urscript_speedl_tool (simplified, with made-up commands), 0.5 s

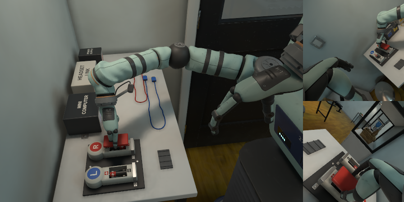R -124 557 456, 1 100 0, 11 0 -99, 28, tips 13 11 104, 12 64 105, 6 38 52. L 150 283 267, 0 100 0, 99 0 14, 81, tips 13 10 103, 18 -89 104, 3 -90 105. Base. Camera 628, -1 66 75, 100 2 0

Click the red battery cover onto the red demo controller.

right: speedl(in_tool([0.000, 0.003, 0.007, 0.00, 0.00, -0.03]), a=5)
right: rq_move(216)
right: set_thumb([0.000, 0.000, 0.000])
right: set_index([0.000, 0.000, 0.000])
right: set_middle([0.000, 0.000, 0.000])
left: speedl(in_tool([0.001, 0.001, 0.000, 0.00, 0.00, 0.00]), a=5)
left: rq_move(0)
left: set_thumb([0.000, 0.000, 0.000])
left: set_index([0.000, 0.000, 0.000])
left: set_middle([0.000, 0.000, 0.000])
set_base([0.000, 0.000, 0.000])
